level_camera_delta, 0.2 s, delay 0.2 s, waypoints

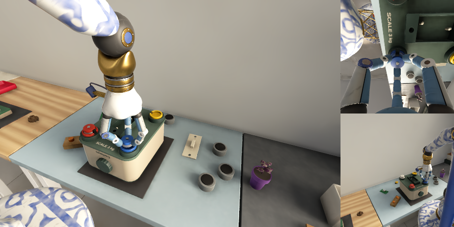R -99 316 335, 0 100 0, 81 0 58, 26, tips 0 -21 146, 19 11 146, -18 10 146. Base. Camera 495, 3 57 82, 100 -5 0

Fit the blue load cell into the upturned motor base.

R501506499501499500485t500508497i490494495m509495496
